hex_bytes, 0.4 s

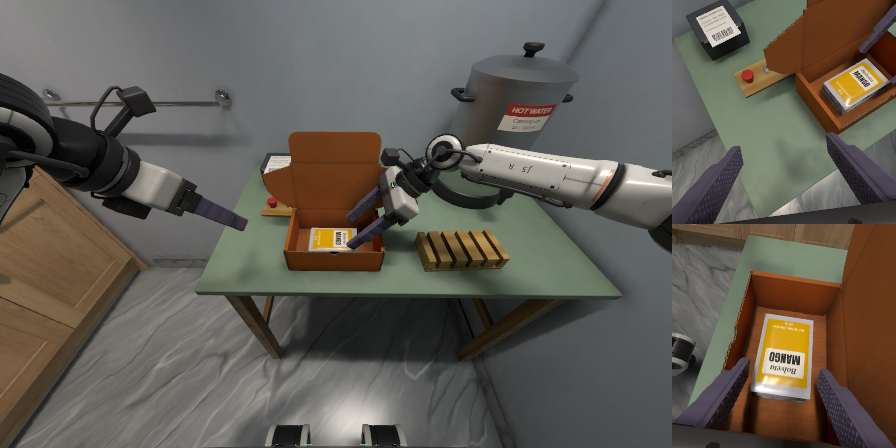R 41 406 375, -62 79 1, 2 0 100, 81. L -226 295 311, 22 86 46, 91 -1 -42, 100. Base. Head 0 46. Camera 487, 0 72 70, 100 0 0

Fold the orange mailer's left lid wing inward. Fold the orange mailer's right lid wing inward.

87B74F41F8616727F75D3A977A27B359551DBE387F800800800800800
